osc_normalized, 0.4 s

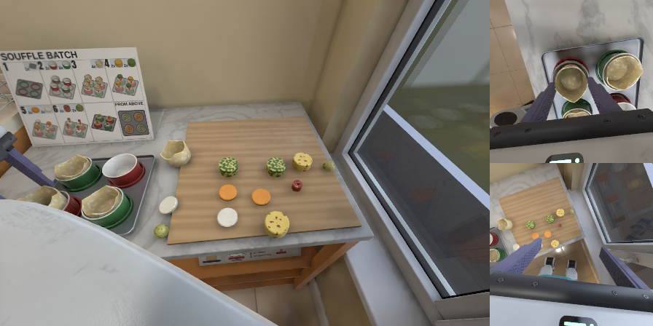R 347 -51 536, 34 0 -94, 0 -100 0, 128. L 146 567 92, 0 0 -100, 86 50 0, 71. Head 25 48. Camera 141 33 464, 61 28 -74, 42 -91 0

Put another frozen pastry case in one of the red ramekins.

[0.000, 0.000, 0.000, 0.000, 0.000, 0.000, -1.00, -0.002, -0.003, -0.136, 0.000, 0.000, 0.000, -0.39, 0.000, 0.000]
